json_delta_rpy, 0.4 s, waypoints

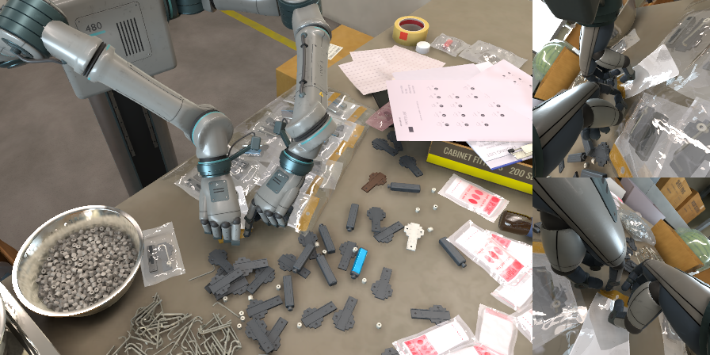R 600 44 788, 4 0 -100, 94 -34 3, 6, tips 18 30 104, 18 65 105, 7 36 87, -8 31 78, -18 32 71. L 615 131 790, 7 7 -100, -19 98 5, 0, tips 33 -78 94, 29 -110 116, 5 -29 74, -8 -26 68, -19 -29 65. Camera 1129 -127 1562, -60 29 -74, 48 88 -5

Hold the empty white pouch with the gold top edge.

{"right": {"position": {"x": 4.1, "y": 2.0, "z": -8.6}, "rotation": {"roll": -0.5, "pitch": -1.0, "yaw": 0.0}, "thumb": {"thumb_x": -0.1, "thumb_y": 0.2, "thumb_z": 0.7}, "index": {"index_x": -0.2, "index_y": 0.2, "index_z": 0.0}, "middle": {"middle_x": -0.1, "middle_y": -0.1, "middle_z": -0.8}, "ring": {"ring_x": 0.0, "ring_y": 0.0, "ring_z": -0.7}, "little": {"little_x": 0.3, "little_y": 0.8, "little_z": -0.1}}, "left": {"position": {"x": 0.0, "y": 0.4, "z": -2.2}, "rotation": {"roll": 0.5, "pitch": 0.1, "yaw": 0.0}, "grip": 0.01, "thumb": {"thumb_x": 0.2, "thumb_y": 0.2, "thumb_z": 0.7}, "index": {"index_x": -1.0, "index_y": 1.0, "index_z": 0.0}, "middle": {"middle_x": 0.8, "middle_y": 0.1, "middle_z": -0.4}, "ring": {"ring_x": 0.0, "ring_y": -0.5, "ring_z": 0.7}, "little": {"little_x": 0.9, "little_y": -0.2, "little_z": 0.6}}}
